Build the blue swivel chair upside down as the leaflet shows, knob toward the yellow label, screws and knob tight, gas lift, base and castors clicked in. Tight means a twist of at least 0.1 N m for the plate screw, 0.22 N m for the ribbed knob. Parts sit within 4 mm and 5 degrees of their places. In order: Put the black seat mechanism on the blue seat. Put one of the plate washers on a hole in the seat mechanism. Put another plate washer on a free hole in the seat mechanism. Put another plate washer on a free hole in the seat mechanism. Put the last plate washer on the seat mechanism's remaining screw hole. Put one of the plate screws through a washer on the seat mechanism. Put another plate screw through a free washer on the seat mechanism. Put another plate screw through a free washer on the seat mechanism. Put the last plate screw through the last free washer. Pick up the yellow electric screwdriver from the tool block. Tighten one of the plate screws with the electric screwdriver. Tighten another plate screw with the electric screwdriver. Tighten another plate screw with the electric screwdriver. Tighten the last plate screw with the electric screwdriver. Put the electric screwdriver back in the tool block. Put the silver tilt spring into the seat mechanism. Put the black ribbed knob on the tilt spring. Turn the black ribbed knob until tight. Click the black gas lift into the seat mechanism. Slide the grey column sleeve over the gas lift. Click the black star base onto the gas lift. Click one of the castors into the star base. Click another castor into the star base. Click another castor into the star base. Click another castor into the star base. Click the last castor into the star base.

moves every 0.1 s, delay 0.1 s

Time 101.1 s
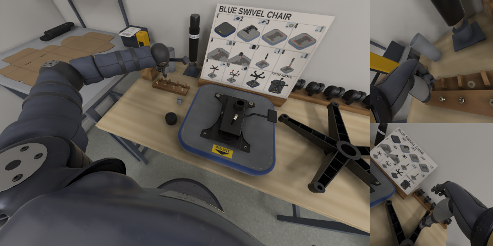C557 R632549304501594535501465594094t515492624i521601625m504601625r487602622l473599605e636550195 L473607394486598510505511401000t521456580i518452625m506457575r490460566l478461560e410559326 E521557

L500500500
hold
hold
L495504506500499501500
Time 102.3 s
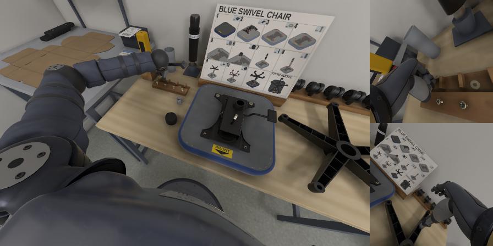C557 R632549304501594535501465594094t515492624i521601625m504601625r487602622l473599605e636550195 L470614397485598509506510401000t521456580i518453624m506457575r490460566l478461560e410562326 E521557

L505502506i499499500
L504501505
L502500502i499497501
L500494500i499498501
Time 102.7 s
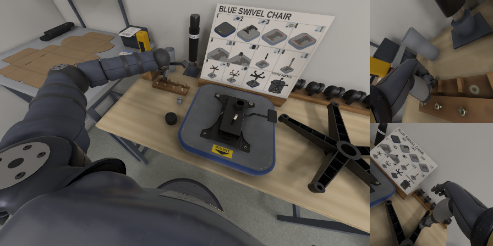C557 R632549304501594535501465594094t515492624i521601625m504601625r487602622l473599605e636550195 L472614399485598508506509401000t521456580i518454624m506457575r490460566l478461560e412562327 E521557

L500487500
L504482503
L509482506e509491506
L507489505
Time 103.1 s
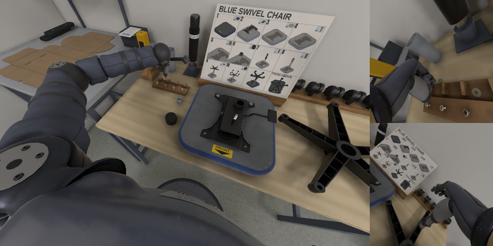C557 R632549304501594535501465594094t515492624i521601625m504601625r487602622l473599605e636550195 L473608400485598508506509401000t521456580i517452625m506457575r490460566l478461560e413561327 E521557

L503496502
hold
hold
hold
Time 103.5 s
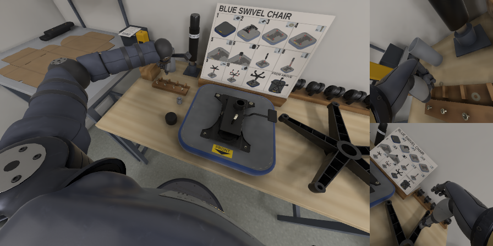C557 R632549304501594535501465594094t515492624i521601625m504601625r487602622l473599605e636551195 L474606401485598508506509401000t521456580i517452625m506457575r490460566l478461560e415559329 E521557

hold
L499505499
L497512498
L498517498501500500500
L499518499
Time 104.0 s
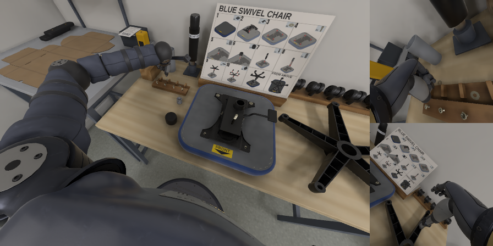C557 R632549304501594535501465594094t515492624i521601625m504601625r487602622l473599605e636551195 L474610400485598508506510401000t521456580i517452625m506457575r490460566l478461560e414560328 E521557

L500513500
L500507500
L500503500
L502502501
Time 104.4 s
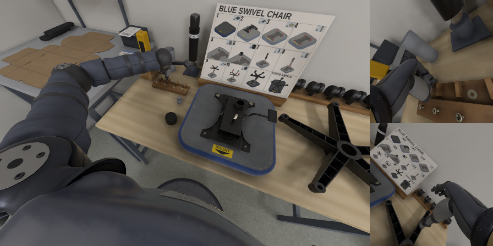C557 R632549304501594535501465594094t515492624i521601625m504601625r487602622l473599605e636551195 L474614401485598509506511401000t521456580i517452625m506457575r490460566l478461560e414562328 E521557

L506502503i500501500
L510502504
L512502505i500499500
L512502505
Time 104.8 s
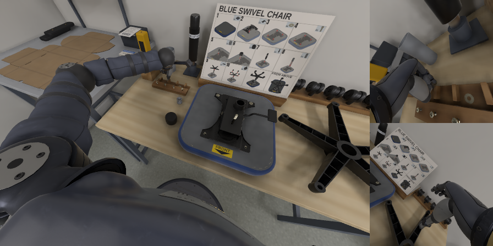C557 R632549304501594535501465594094t515492624i521601625m504601625r487602622l473599605e636551195 L477614402485598509506510401000t521456580i517454624m506457575r490460566l478461560e416563329 E521557

L512500505
L512500505i500498501
L512500505
L512500505
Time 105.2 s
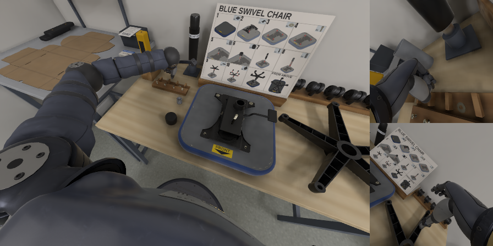C557 R632549304501594535501465594094t515492624i521601625m504601625r487602622l473599605e636551195 L482615404485598509506510401000t521456580i518454624m506457575r490460566l478461560e422563331 E521557

L512500505i499498501
L511500505e511496504
L511500505i499498501e512497504
L511500506
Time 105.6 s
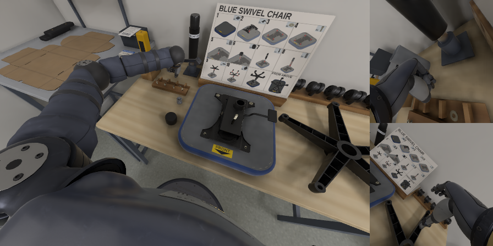C557 R632549304501594535501465594094t515492624i521601625m504601625r487602622l473599605e636551195 L487614406485598509506510401000t521456580i517453624m506457575r490460566l478461560e427563333 E521557

L512500505
L512501505
L512501505i500501500
L511501505
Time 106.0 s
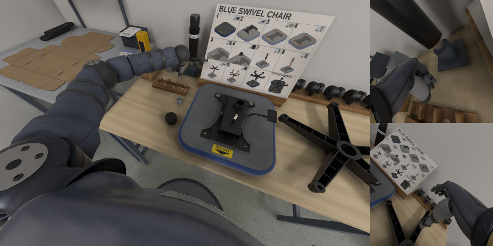C557 R632549304501594535501465594094t515492624i521601625m504601625r487602622l473599605e636551195 L492615409485598509506510401000t521456580i517452625m506457575r490460566l478461560e433563334 E521557

L507501503i499500500
L502499501i500499500
L499495500
L497490499
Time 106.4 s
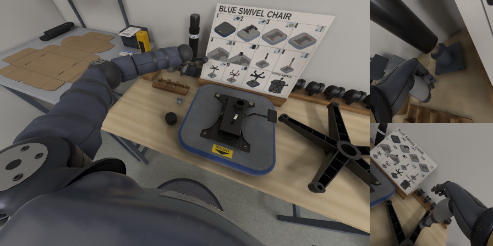C557 R632549304501594535501465594094t515492624i521601625m504601625r487602622l473599605e636550195 L494614410485598509506510401000t521456580i517452624m506457575r490460566l478461560e436563335 E521557

L489489495i500501500
L480491491i500501500
L475493490i500501500
L474494489
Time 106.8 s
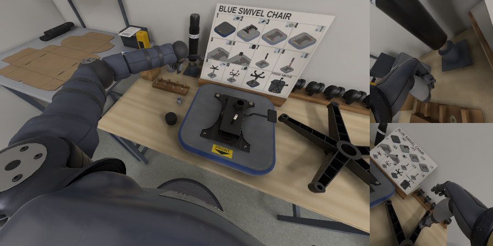C557 R632549304501594535501465594094t515492624i521601625m504601625r487602622l473599605e636551195 L488610407485598510506511401000t521456580i517452624m506457575r490460566l478461560e430562334 E521557

L475494489
L477494490e476493492
L485496493
hold
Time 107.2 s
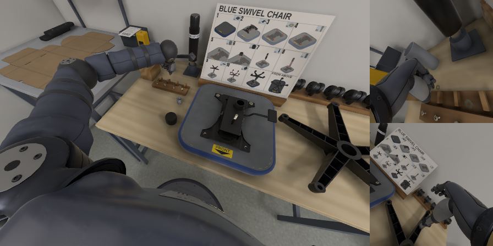C557 R632549304501594535501465594094t515492624i521601625m504601625r487602622l473599605e636550195 L478607403485598510506511401000t521456580i517452624m506457575r490460566l478461560e419560330 E521557

hold
hold
hold
L489503499499501500500
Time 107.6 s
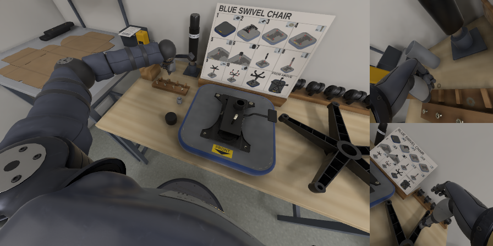C557 R632549304501594535501465594094t515492624i521601625m504601625r487602622l473599605e636551195 L478607402485598509506510401000t521456580i517452624m506457575r490460566l478461560e418559330 E521557

L480508498
L484514498
L494517499500500499500
L500514500
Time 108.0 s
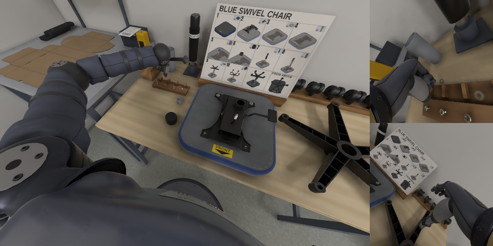C557 R632549304501594535501465594094t515492624i521601625m504601625r487602622l473599605e636551195 L472612401485598508505509401000t521456580i517452624m506457575r490460566l478461560e414560328 E521557

L500508500
L500504500
L501501499
L505501498i500499500
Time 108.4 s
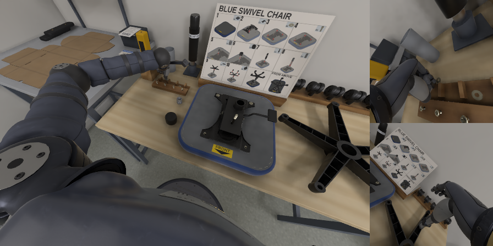C557 R632549304501594535501465594094t515492624i521601625m504601625r487602622l473599605e636551196 L472614402485599509505510401000t521456580i517453624m506457575r490460566l478461560e413562328 E521557

L509501496
L511501496
L511501496
hold
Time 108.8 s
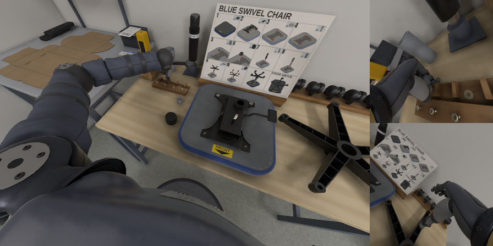C557 R632549304501594535501465594094t515492624i521601625m504601625r487602622l473599605e636551195 L476615400485599509505509401000t521456580i518454624m506457575r490460566l478461560e415563328 E521557

L502500499
L500494500i499497501
L500488501
L505482503i500498501
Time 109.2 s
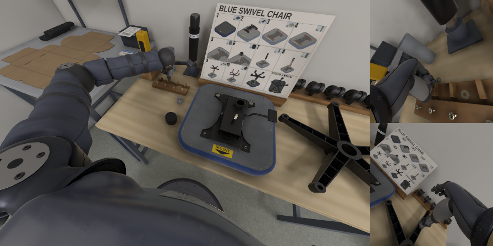C557 R632549304501594535501465594094t515492624i521601625m504601625r487602622l473599605e636551195 L477613400485599508505509401000t521456580i517454624m506457575r490460566l478461560e416562329 E521557

L510481505e509491505
L508488504e507492504
hold
hold
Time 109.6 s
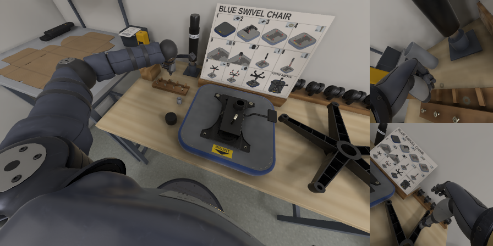C557 R632549304501594534501465594094t515492624i521601625m504601625r487602622l473599605e636550195 L480607401485599508505509401000t521456580i518452625m506457575r490460566l478461560e418559330 E521557

hold
hold
hold
L505504491
L509509483500499501500
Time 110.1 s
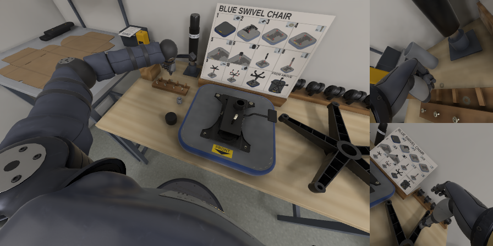C557 R632549304501594535501465594094t515492624i521601625m504601625r487602622l473599605e636551195 L480607401485599509505509401000t521456580i518452625m506457575r490460566l478461560e418559330 E521557

L507514487
L503517496
L500515500
L499509500
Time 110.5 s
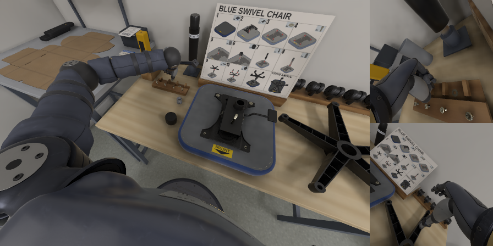C557 R632549304501594535501465594094t515492624i521601625m504601625r487602622l473599605e636551195 L482613397484598508506510401000t521456580i518452625m506457575r490460566l478461560e419562330 E521557

hold
L498502500500500500500
L495502503
L492502506
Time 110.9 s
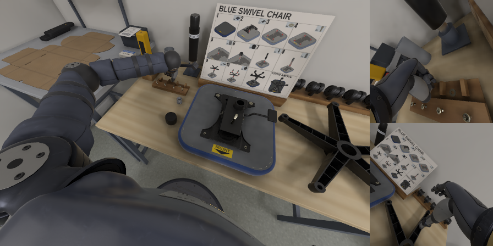C557 R632549304501594535501465594094t515492624i521601625m504601625r487602622l473599605e636551196 L482614397485598509506510401000t521456580i518452625m506457575r490460566l478461560e419563330 E521557

L490502507i499499500
L490502506
L490501506
L490501506i499497501
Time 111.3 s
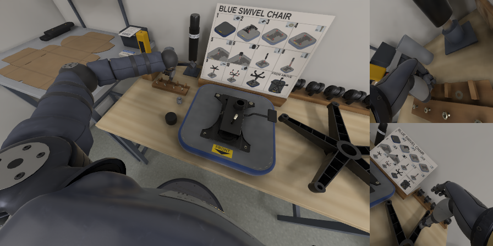C557 R632549304501594535501465594094t515492624i521601625m504601625r487602622l473599605e636551195 L479615399485598509506510401000t521456580i518455623m506457575r490460566l478461560e418563330 E521557

L494501505i499496501
hold
L500495500i499495502
L500489500i498493502
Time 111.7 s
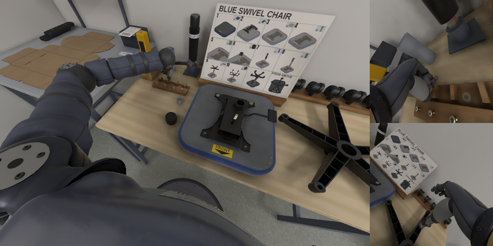C557 R632549304501594535501465594094t515492624i521601625m504601625r487602622l473599605e636551195 L477615401485598509506510401000t521456580i518454623m506457575r490460566l478461560e417563329 E521557

L503482505i500501500
L505481509e508490505
L505488507i501504499
Li500502500
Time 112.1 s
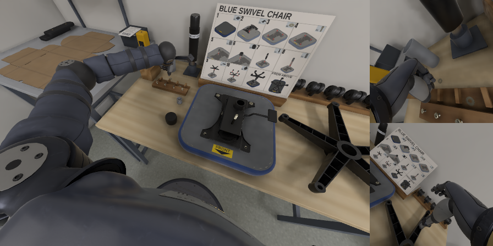C557 R632549304501594535501465594094t515492624i521601625m504601625r487602622l473599605e636551195 L478608403485598509506510401000t521456580i517450625m506457575r490460566l478461560e418560330 E521557

L500499500
hold
hold
hold
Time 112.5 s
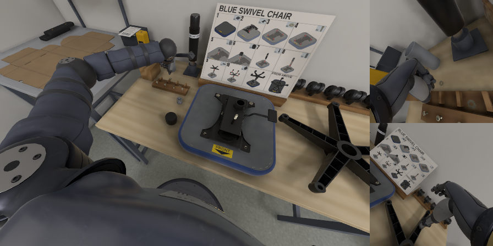C557 R632549304501594535501465594094t515492624i521601625m504601625r487602622l473599605e636551195 L478607403484598509506510401000t521456580i517453624m506457575r490460566l478461560e419559330 E521557

L500495500
L500489500
L500480500
L500474500
L500467500
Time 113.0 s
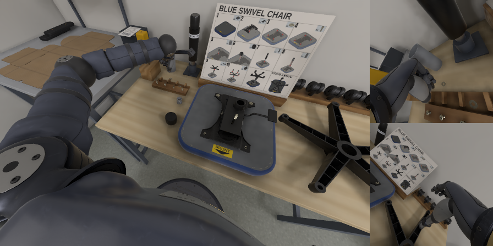C557 R632549304501594535501465594094t515492624i521601625m504601625r487602622l473599605e636551195 L478602403485598509506510401000t521456580i517453624m506457575r490460566l478461560e419558331 E521557

L500464500
L500466500e501485501
L500470500e501485501
L500477500
